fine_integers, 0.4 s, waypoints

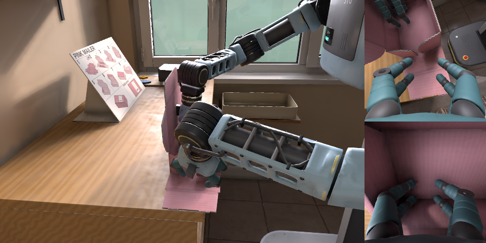R 485 -33 759, 8 0 -100, 1 100 0, 36, tips 19 -26 131, 19 26 131, -19 26 131, -19 -26 131. L 437 184 803, 6 -60 -80, -94 25 -25, 47, tips 18 31 131, 19 -32 131, -19 -32 131, -19 31 131. Base. Camera 397 731 1181, 13 -90 -41, -99 -12 -3
48532,-3273,75910,196,30614,-17,3557,1853,-2573,13090,1857,2604,13083,-1857,2583,13110,-1857,-2615,13097,43741,18418,80318,15702,-22140,7807,4701,1850,3113,13104,1857,-3209,13134,-1857,-3164,13122,-1857,3126,13082,0,0,0

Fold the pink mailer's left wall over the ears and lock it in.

48563,-3346,74830,248,30495,8,4301,1767,-2861,13193,1857,3033,13221,-1857,2592,13103,-1857,-2595,13063,39822,24617,80043,7100,-26938,13083,3754,1850,2830,13157,1857,-2756,13106,-1857,-2767,13144,-1857,2747,13142,-3,-9,-7
